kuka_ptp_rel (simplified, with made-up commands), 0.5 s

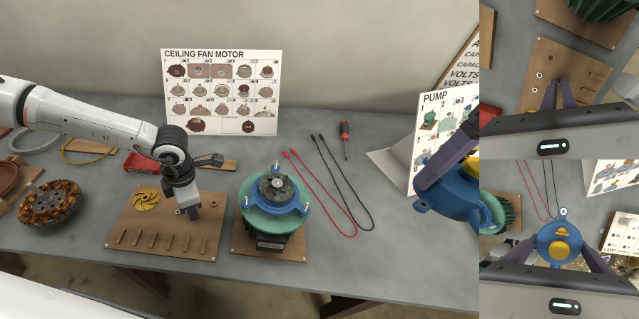R joints 100 56 -84 102 -81 102 -141, 451 -286 262, 0 0 -100, 15 -99 0, 108. L joints 96 46 -125 113 -99 61 17, 392 220 22, 0 0 -100, -78 -62 0, 12. Torso joints 373. Base. Head 15 48. Camera 147 20 561, 65 18 -74, 26 -97 0

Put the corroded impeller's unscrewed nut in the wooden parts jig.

R: PTP_REL {A1 0.03, A2 -0.07, A3 0.00, A4 -0.12, A5 0.02, A6 0.05, A7 -0.04}
R: GRIP(97.6)
L: PTP_REL {A1 -0.03, A2 -0.48, A3 -0.28, A4 -0.45, A5 0.17, A6 -0.23, A7 -0.05}
L: GRIP(23.0)
